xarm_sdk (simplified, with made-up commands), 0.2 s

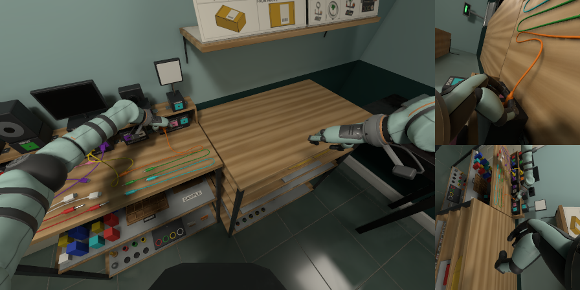R 438 -295 1026, 40 -16 -90, 37 93 0, 14, tips 14 20 91, 14 58 92, 6 36 62. L 681 241 855, 37 12 -92, -32 95 0, 0, tips 18 -30 90, 15 -48 92, 6 -38 53. Base. Head 0 41. Camera 143 -1 1365, 66 0 -75, 0 -100 0
right.set_servo_cartesian([438.3, -294.7, 1026.1, -180.0, 25.7, 158.3])
right.set_gripper_position(150)
right.move_thumb(14.0, 20.4, 90.6)
right.move_index(14.0, 58.3, 91.6)
right.move_middle(5.5, 36.1, 62.5)
left.set_servo_cartesian([680.7, 241.1, 855.0, -179.9, 22.8, -161.5])
left.set_gripper_position(2)
left.move_thumb(18.1, -30.3, 90.1)
left.move_index(15.3, -48.4, 91.7)
left.move_middle(5.6, -38.0, 53.2)
base.move(0.0, 0.0, 0.0)
head.move(0.0, 41.3)

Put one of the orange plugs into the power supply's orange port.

right.set_servo_cartesian([437.8, -294.4, 1026.4, -179.9, 25.7, 158.3])
right.set_gripper_position(155)
right.move_thumb(13.8, 20.3, 90.7)
right.move_index(13.7, 58.4, 91.7)
right.move_middle(5.5, 36.2, 62.6)
left.set_servo_cartesian([679.8, 241.7, 854.5, -180.0, 22.7, -161.4])
left.set_gripper_position(0)
left.move_thumb(19.2, -29.3, 90.1)
left.move_index(15.8, -48.9, 91.7)
left.move_middle(5.5, -38.0, 53.1)
base.move(-0.3, 0.0, 0.0)
